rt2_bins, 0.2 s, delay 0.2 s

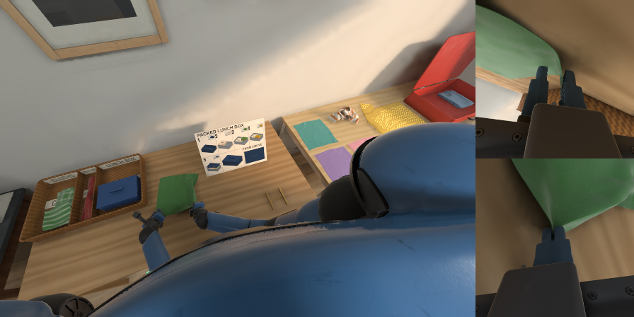R 399 119 794, 57 23 -79, 81 -29 50, 2. L 444 328 789, 66 9 -75, -33 93 -17, 19. Base. Camera 94 -24 1707, 49 -18 -85, -35 -94 0

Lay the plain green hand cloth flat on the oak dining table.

0 128 128 128 128 128 128 254 124 135 128 128 128 128 204 128 128 128
